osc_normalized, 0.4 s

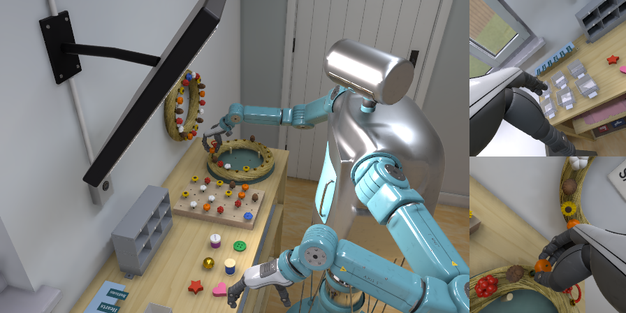R 548 -483 69, 2 0 -100, 96 -28 2, 19, tips 15 30 124, 24 63 125, 5 64 125. L 321 442 273, 0 0 -100, -100 0 0, 96, tips 15 12 123, 21 -106 124, 4 -106 125. Base. Camera 333 990 1026, 6 -83 -56, -100 -7 -1

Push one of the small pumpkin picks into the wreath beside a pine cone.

[-0.009, 0.002, -0.140, 0.000, 0.000, 0.000, 0.92, 0.000, 0.000, 0.000, 0.000, 0.000, 0.000, 0.000, 0.000, 0.000, 0.000, 0.000, 0.000, 0.000, 0.000, 0.000, -1.00, 0.000, 0.000, 0.000, 0.000, 0.000, 0.000, 0.000, 0.000, 0.000, 0.000, 0.000, 0.000]
